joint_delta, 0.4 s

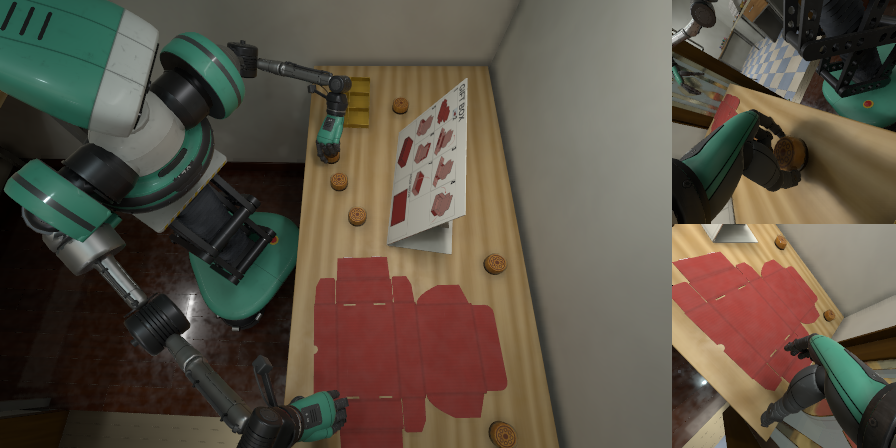R joints 68 14 -10 56 35 -97 -42, 650 -245 947, -14 -16 -98, 67 72 -21, 96, tips 15 -12 123, 21 106 124, 4 106 125, -13 107 122, -28 104 102. L joints -36 40 41 118 93 -88 -99, 269 384 805, 21 -2 -98, -3 100 -3, 37, tips 15 -11 125, 15 -81 125, 6 -45 63, -10 -41 56, -22 -42 51. Torso joints 241. Base. Camera 681 -152 1758, -24 32 -92, 83 55 -3

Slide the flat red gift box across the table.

L500501500500500500501504t500503500i500497500m500501506r500501504l501503503 B500500500
